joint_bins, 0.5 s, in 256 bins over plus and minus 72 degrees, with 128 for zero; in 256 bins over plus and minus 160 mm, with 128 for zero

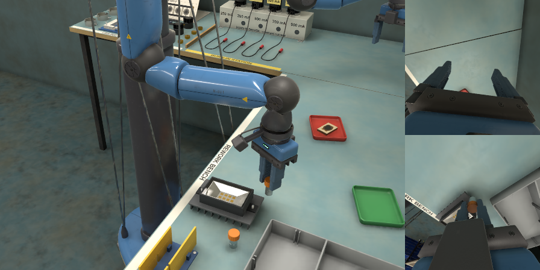R joints -7 -9 104 0 -95 -60, 378 -176 99, 0 1 -100, 93 -38 0, 23. L joints 42 23 83 1 -103 -148, 457 548 204, 4 2 -100, 96 -28 4, 94. Torso joints 831. Base. Camera 634 -848 712, -45 69 -57, 83 55 0

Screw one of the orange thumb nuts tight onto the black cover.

138 122 133 128 129 102 0 128 128 128 128 128 128 255 128 128 128 128
